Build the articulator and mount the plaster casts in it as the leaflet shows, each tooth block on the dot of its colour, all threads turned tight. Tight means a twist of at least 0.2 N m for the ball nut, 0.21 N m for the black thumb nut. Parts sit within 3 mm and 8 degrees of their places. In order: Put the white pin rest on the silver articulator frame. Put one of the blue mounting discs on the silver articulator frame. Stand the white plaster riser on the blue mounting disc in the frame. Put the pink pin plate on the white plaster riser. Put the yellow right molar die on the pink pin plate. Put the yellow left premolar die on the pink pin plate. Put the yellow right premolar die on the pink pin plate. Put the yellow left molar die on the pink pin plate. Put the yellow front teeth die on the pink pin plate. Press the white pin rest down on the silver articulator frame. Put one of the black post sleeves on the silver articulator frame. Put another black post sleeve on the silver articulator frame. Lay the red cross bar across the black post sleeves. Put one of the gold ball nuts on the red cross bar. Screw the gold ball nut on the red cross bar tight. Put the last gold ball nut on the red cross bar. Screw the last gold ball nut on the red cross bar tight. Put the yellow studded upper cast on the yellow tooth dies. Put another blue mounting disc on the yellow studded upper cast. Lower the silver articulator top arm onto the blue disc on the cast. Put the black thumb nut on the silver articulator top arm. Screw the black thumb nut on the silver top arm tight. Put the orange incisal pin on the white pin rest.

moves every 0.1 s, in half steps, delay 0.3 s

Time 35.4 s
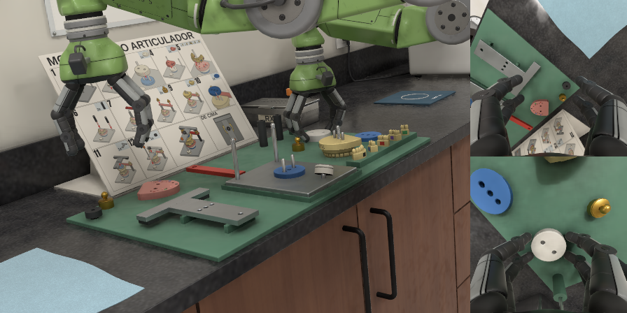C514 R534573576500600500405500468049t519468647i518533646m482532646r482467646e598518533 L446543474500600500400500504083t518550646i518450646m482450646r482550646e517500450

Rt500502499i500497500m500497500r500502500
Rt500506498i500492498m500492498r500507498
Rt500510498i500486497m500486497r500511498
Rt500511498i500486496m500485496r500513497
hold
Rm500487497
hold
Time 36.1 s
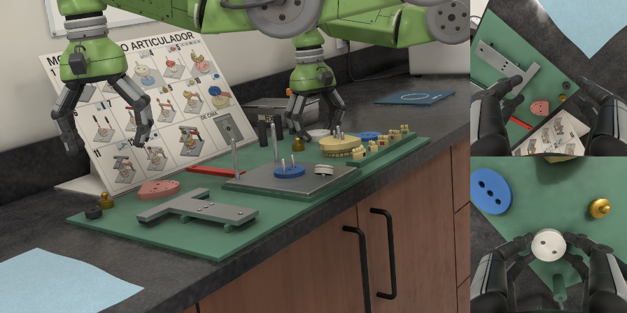C514 R534573576500600500405500468044t519470646i518530646m482530646r482471646e598518533 L446543474500600500400500504083t518550646i518450646m482450646r482550646e517500450

hold
R504482500
R504466497
R498456486500492500500
R494454468500482500500
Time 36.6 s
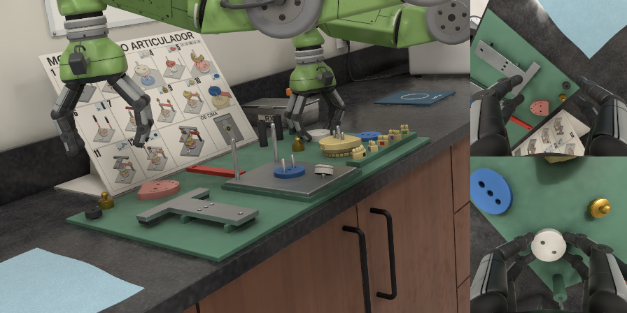C514 R534573576500600500405500468043t519471646i518530646m482529646r482471646e598518533 L446543474500600500400500504083t518550646i518450646m482450646r482550646e517500450

R487454442500470500500
R479456420500460500500
R478456411500454500500
R477452408500452500500
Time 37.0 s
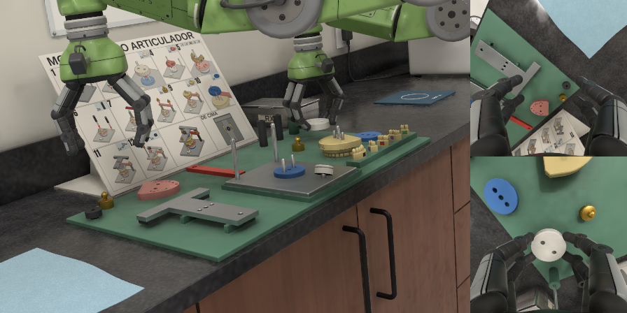C514 R532564572500600500408500460043t519471646i518530646m482529646r482471646e597516530 L446543474500600500400500504083t518550646i518450646m482450646r482550646e517500450

R477450408498452499500
R476450410498452499500
R478452411498450499500
R478456411499452497500
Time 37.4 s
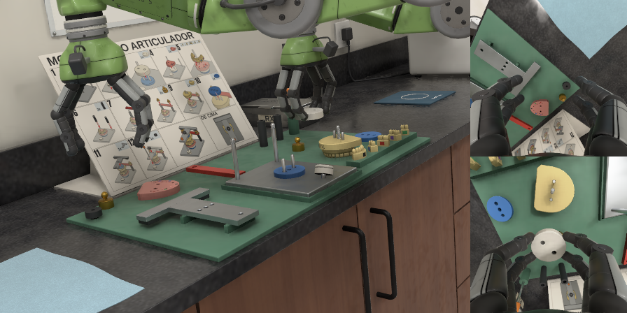C514 R528556556499600501424500435043t519471646i518530646m482529646r482471646e596515524 L446543474500600500400500504083t518550646i518450646m482450646r482550646e517500450

R479466413498454499500
R479480418500456500500
R479498416500454500500
R479512413498454499500
